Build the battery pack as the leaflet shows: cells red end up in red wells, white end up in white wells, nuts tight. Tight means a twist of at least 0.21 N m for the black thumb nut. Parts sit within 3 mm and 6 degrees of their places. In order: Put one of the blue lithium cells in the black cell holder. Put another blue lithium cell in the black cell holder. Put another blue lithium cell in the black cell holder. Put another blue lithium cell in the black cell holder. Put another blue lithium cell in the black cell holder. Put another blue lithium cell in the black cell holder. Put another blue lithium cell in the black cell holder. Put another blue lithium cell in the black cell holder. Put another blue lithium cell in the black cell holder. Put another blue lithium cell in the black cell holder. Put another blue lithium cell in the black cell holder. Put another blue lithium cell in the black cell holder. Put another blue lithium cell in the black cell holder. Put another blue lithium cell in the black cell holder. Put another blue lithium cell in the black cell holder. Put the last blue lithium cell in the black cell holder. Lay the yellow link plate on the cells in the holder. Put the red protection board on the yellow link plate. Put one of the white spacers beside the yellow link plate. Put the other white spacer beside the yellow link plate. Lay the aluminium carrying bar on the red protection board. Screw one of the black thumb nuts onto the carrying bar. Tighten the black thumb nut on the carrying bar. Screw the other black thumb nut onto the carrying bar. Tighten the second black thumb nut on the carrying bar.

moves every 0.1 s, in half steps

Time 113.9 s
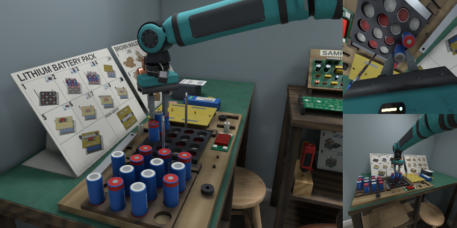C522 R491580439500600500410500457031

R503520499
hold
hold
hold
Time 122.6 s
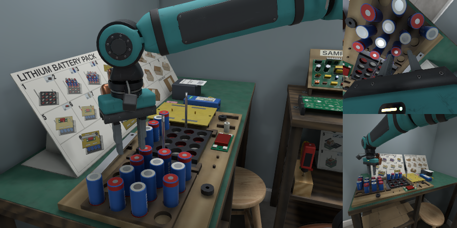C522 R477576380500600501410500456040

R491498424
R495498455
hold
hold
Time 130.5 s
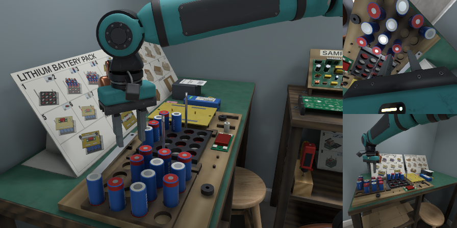C522 R477571380500600501412501452040

R471506379497510501500
R478518405497508501500
R486526436
R496522469
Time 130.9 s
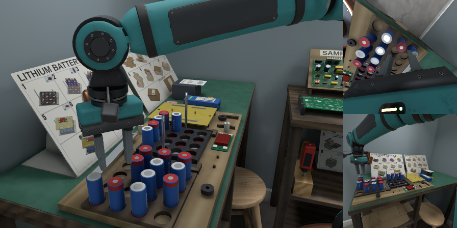C522 R472574363500600500410500456040

R499512488
hold
hold
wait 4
R504496502
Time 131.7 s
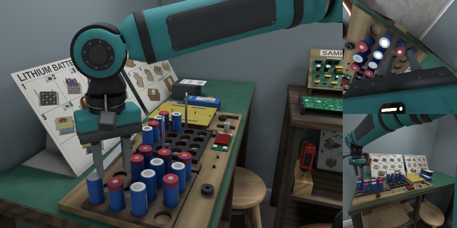C522 R472576361500600500410500456040

hold
hold
R504516502
R504534502
R502546501
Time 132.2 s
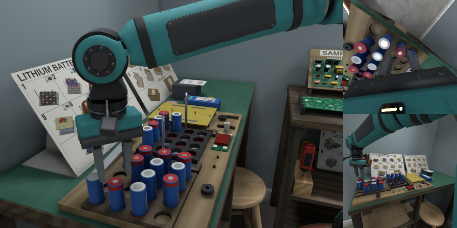C522 R472578361500600500410500456040

R502544501
R502530501
hold
hold
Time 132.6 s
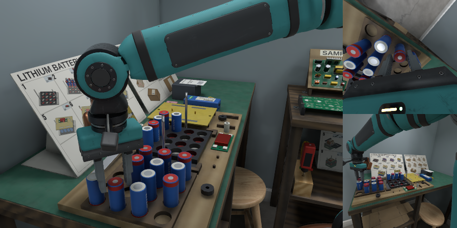C522 R472584361500600500410500456040

R504498502500502500484
hold
hold
hold
R502494501500500500493
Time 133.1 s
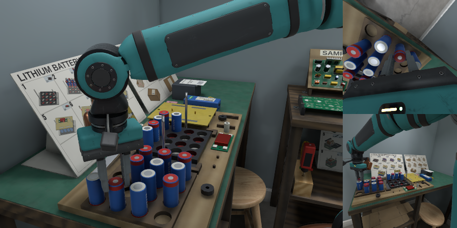C522 R472584361500600500410500457031

R502474501
R502450501
R504430502
R505420507502498501504
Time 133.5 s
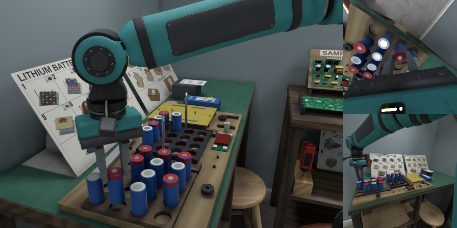C522 R472577361500600500410500457031

R511412528
R520410552500500500500
R530428584
R540454606
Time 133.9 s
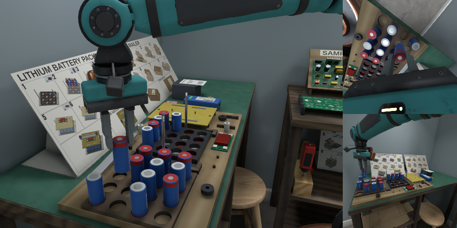C522 R474565368500600500410500457031

R545478619
R545492624
R544496625
R546496626
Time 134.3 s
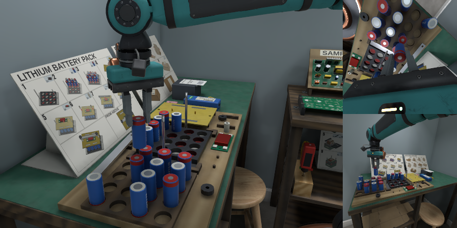C522 R482562389500600499410500457031

R547498624
R549496624
R551498624
R554498623
